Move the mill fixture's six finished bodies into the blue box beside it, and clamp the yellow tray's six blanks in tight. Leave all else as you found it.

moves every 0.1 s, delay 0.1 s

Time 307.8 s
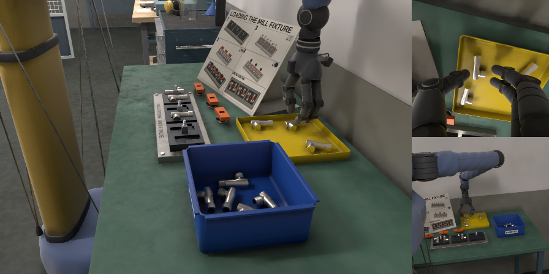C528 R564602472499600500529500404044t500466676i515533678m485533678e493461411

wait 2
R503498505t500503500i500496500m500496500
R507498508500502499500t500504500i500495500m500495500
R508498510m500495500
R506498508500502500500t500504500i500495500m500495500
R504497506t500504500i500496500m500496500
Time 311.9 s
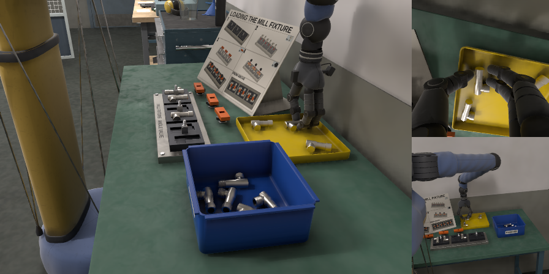C528 R569610476500600500529500404025t500475677i515523678m485523678e497467417

Rt500505500i500495500m500495500
Rt500499500i500495500m500495500
Ri500495500m500495500
Rt500501500i500499500m500499500
R498499501t500512497i500495498m500495498
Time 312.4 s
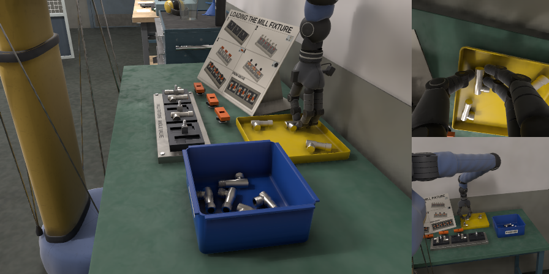C528 R569610476500600500529500404018t500477677i515517678m485517678e497467417

Rt500521492i500488495m500489495
Rt500525488i500482492m500483492
R499497500t500524489
R499489501i500481492m500482492
R498480501
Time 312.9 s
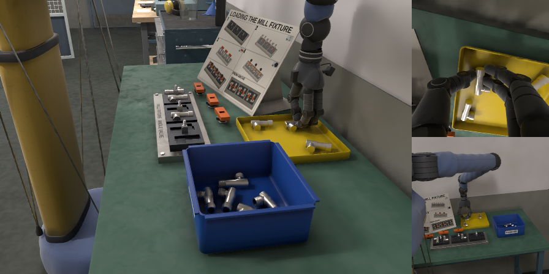C528 R568610476500600500529500404013t500481676i515517678m485516678e496467417

R493474499
R485472495500501500500
R470476489500502499500
R458479484500502498500
R450482480501502498500
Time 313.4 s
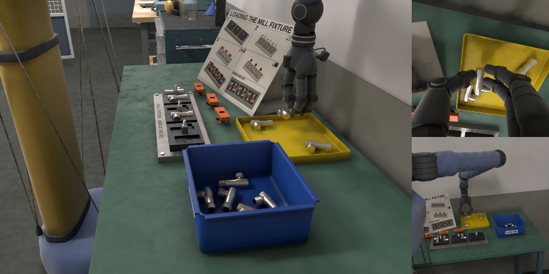C528 R560598472502600500527499404013t500481676i515517678m485516678e490460409

R449482479501502498500
R449482480501503498500e457489464
R449482481501503498500
R448486480501502498500
R447490479500502499500
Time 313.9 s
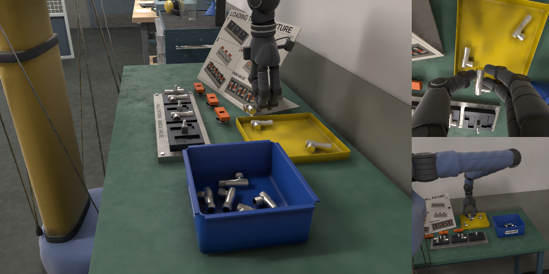C528 R533590461508600501523499403013t500481676i515517678m485516678e467455388

R446494479500503499500
R446497479501503498500
R446499479501502498500e442495475
R447499479501502498500
R451499481501503498500
